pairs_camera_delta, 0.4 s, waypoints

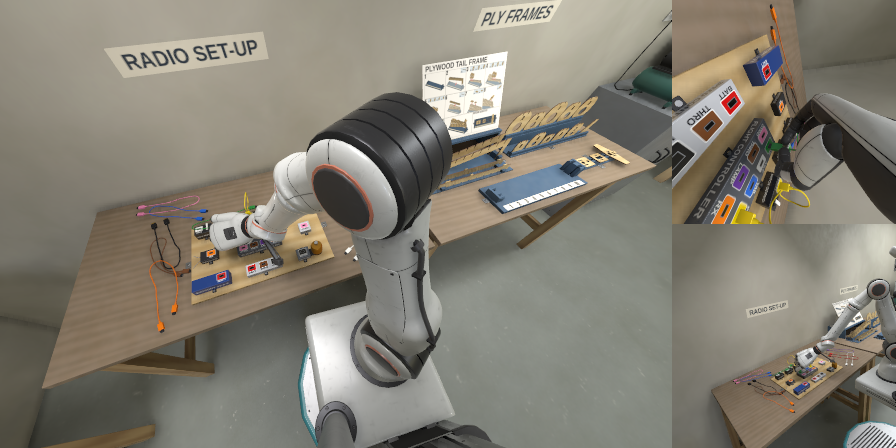R -342 35 783, -23 -8 97, -94 28 -20, 0, tips 22 52 155, 26 79 157, 9 64 89, -14 60 80, -31 59 72. Base. Camera 714, 0 -59 -81

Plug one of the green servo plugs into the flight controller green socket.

position x=+1 y=+2 z=+2 rotation rx=-0.1 ry=+0.4 rz=-0.2 thumb thumb_x=-1 thumb_y=+0 thumb_z=+0 index index_x=+0 index_y=-1 index_z=+0 middle middle_x=+0 middle_y=-1 middle_z=+0 ring ring_x=+0 ring_y=+0 ring_z=+0 little little_x=+1 little_y=+0 little_z=+0 | base forward=+0 left=-1 turn_left=+0.0
